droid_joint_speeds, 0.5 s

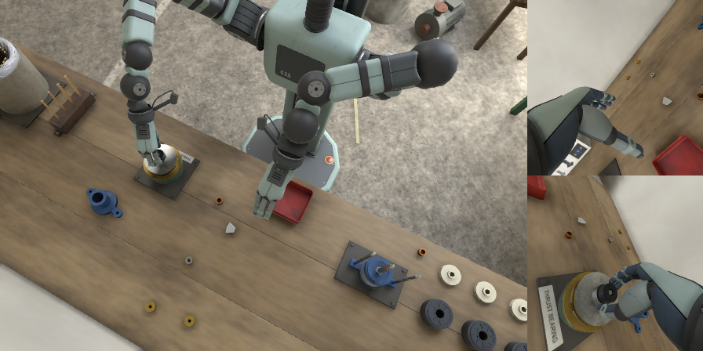R joints 151 44 23 109 25 -16 -58, 518 -243 116, -1 1 -100, 85 53 0, 38, tips 12 14 104, 20 64 106, 5 64 105, -9 34 55. L joints 153 18 52 101 57 -19 -10, 519 103 244, 0 0 -100, -100 0 0, 81, tips 13 10 103, 18 -89 104, 3 -89 105, -11 -90 102. Torso joints 657. Base. Camera 765 198 994, -35 -16 -92, -47 88 3

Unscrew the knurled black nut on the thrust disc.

[-0.11, -0.67, 0.25, 0.14, 0.91, 0.45, 2.25, 0.69, 0.000, 0.015, 0.000, 0.000, -0.016, 0.000, 0.000, -0.014, 0.000, 0.000, 0.000, 0.000, 0.00, -0.01, 0.00, 0.00, 0.00, 0.00, 0.01, 0.00, 0.000, 0.000, 0.000, 0.000, 0.000, 0.000, 0.000, 0.000, 0.000, 0.000, 0.000, 0.000, 0.001, 0.000, 0.000, 0.000]
